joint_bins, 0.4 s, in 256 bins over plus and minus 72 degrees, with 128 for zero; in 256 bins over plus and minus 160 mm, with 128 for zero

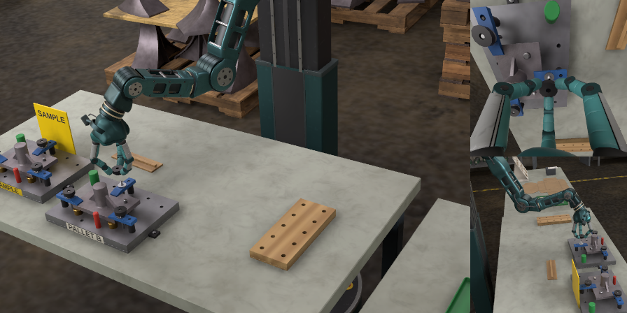R joints 19 20 90 -10 -72 -166, 523 -174 122, -1 0 -100, -83 56 1, 26, tips 0 -22 151, 18 10 151, -18 11 151. Torso joints 820. Base. Camera 1590 1019 1080, -68 -51 -52, -56 82 -8

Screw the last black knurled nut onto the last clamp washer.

128 126 121 127 136 130 19 128 128 128 127 129 127 128 128 128 128 128 128 128
